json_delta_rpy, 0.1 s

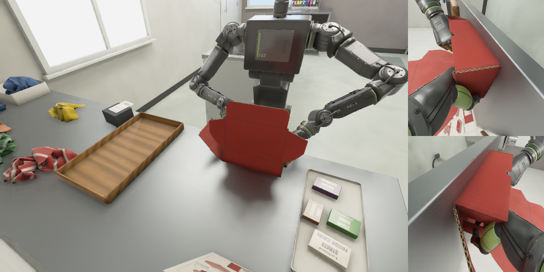R 560 -64 895, 87 -15 -47, 16 99 -2, 0, tips 16 36 107, 19 49 108, 6 46 62, -10 43 56, -22 41 51. L 560 149 888, 76 5 -65, -6 100 0, 5, tips 10 -36 123, 21 -56 123, 5 -56 124, -13 -56 121, -26 -57 109. Base. Camera 1168 130 1450, -72 -36 -60, -41 91 -6

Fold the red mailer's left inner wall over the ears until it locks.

{"left": {"grip": 0.00}}
